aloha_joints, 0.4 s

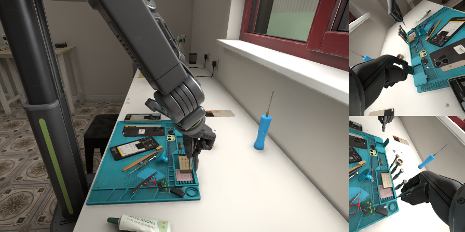R joints 36 76 -95 71 -10 25 76, 343 -491 871, -10 2 -99, 85 52 -8, 1, tips 11 32 104, 20 47 106, 5 44 105, -8 34 52, -18 34 47. L joints 58 -2 -120 53 113 -18 -45, 421 -119 842, -6 0 -100, -13 99 1, 0, tips 28 -65 79, 24 -89 104, 5 -33 54, -8 -32 49, -18 -31 46. Torso joints 924. Base. Camera 189 -866 1180, 25 86 -45, 96 -26 2
[1.018, -0.037, -2.093, 0.926, 1.979, -0.320, -0.782, 0.00, 0.028, -0.065, 0.079, 0.024, -0.089, 0.104, 0.005, -0.033, 0.054, -0.008, -0.032, 0.049, -0.018, -0.031, 0.046, 0.637, 1.319, -1.653, 1.234, -0.173, 0.429, 1.334, 0.01, 0.011, 0.032, 0.104, 0.020, 0.047, 0.106, 0.005, 0.044, 0.105, -0.008, 0.034, 0.052, -0.018, 0.034, 0.047, 0.924, 0.000, 0.000, 0.000]

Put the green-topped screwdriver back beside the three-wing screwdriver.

[1.018, -0.037, -2.093, 0.927, 1.979, -0.319, -0.782, 0.00, 0.028, -0.065, 0.079, 0.024, -0.092, 0.102, 0.005, -0.033, 0.054, -0.008, -0.032, 0.049, -0.018, -0.031, 0.046, 0.444, 1.245, -1.450, 1.267, 0.132, 0.049, 1.416, 0.00, 0.012, 0.036, 0.103, 0.020, 0.044, 0.105, 0.005, 0.044, 0.104, -0.008, 0.034, 0.052, -0.018, 0.034, 0.047, 0.924, 0.000, 0.000, 0.000]
